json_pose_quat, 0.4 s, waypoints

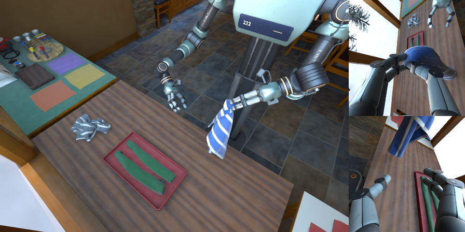R 472 -183 1021, 29 82 -49, 87 -1 50, 69, tips 0 -44 145, 12 43 146, -12 42 147. L 512 81 1257, 49 -67 -55, -74 1 -67, 0, tips 0 4 142, 12 -7 145, -12 -4 144. Base. Camera 979 168 1724, -49 -38 -78, -61 79 0
{"right": {"position": [0.472, -0.183, 1.021], "rotation": [0.152, -0.523, -0.688, -0.479], "gripper": 0.069, "thumb": [0.000, -0.044, 0.145], "index": [0.012, 0.043, 0.146], "middle": [-0.012, 0.042, 0.147]}, "left": {"position": [0.512, 0.081, 1.257], "rotation": [0.001, 0.523, -0.710, 0.472], "gripper": 0.000, "thumb": [0.000, 0.004, 0.142], "index": [0.012, -0.007, 0.145], "middle": [-0.012, -0.004, 0.144]}, "base": [0.000, 0.000, 0.000]}

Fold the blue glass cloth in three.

{"right": {"position": [0.469, -0.178, 1.018], "rotation": [0.153, -0.533, -0.676, -0.485], "gripper": 0.070, "thumb": [0.000, -0.043, 0.145]}, "left": {"thumb": [0.000, -0.009, 0.135], "index": [0.012, 0.006, 0.139], "middle": [-0.012, 0.005, 0.140]}}
